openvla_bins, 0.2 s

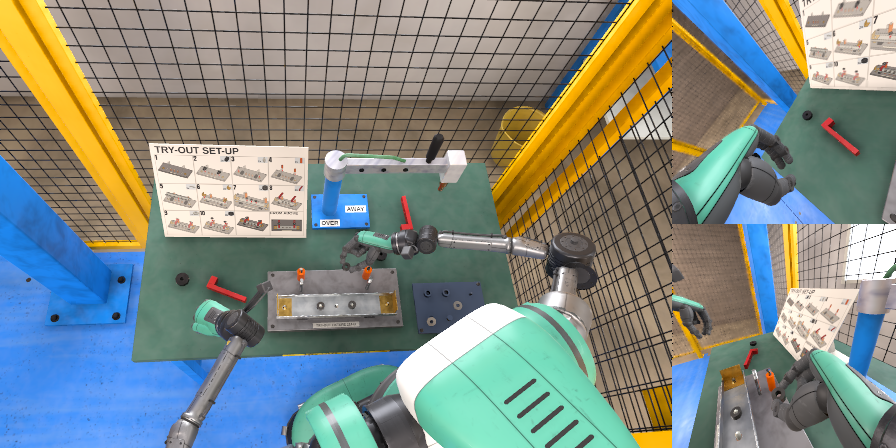R 33 108 1278, -60 70 39, -73 -68 8, 8, tips 16 31 124, 15 62 124, 6 45 63, -10 43 56, -22 42 51. L -284 237 1161, -8 44 89, 87 47 -15, 14, tips 15 -33 124, 23 -61 125, 7 -61 125, -10 -41 66, -21 -39 59. Base. Camera 1336, 8 -44 -89

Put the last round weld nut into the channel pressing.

119 153 122 128 121 83 0 127 126 129 128 129 129 128 128 128 128 128 128 128 128 128 128 128 128 128 128 128 35 128 128 128 128 128 128 128 128 128 128 128 128 128 128 128 128 128 128
